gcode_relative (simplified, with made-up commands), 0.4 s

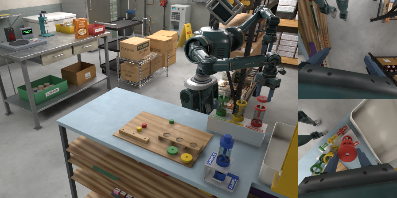R 544 -286 271, 0 0 -100, 98 -19 0, 55. L 304 246 351, 0 0 -100, -1 100 0, 110. Base. Camera 963 -1516 861, -64 61 -47, 69 73 1

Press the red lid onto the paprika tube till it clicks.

T1 G91 G1 X-0.2 Y0.7 Z-18.1 A0.0 B0.0 C0.0 S45.4
